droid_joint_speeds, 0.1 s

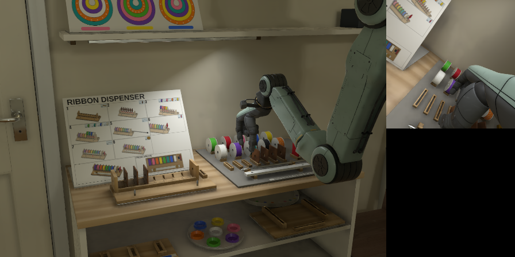R joints 18 10 112 0 -85 1, 602 -150 92, 0 0 -100, 95 -33 0, 36, tips 19 18 149, 19 94 150, 8 52 90, -13 48 80. Torso joints 672. Base. Camera -320 851 542, 74 -61 -28, -64 -77 0

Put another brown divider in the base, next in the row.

[0.28, 0.04, -0.07, 0.17, 0.02, -0.24, 0.69, 0.000, 0.000, 0.000, 0.000, 0.000, 0.000, 0.000, 0.000, 0.000, 0.000, 0.000, 0.000, 0.000, 0.000, 0.000, 0.00]
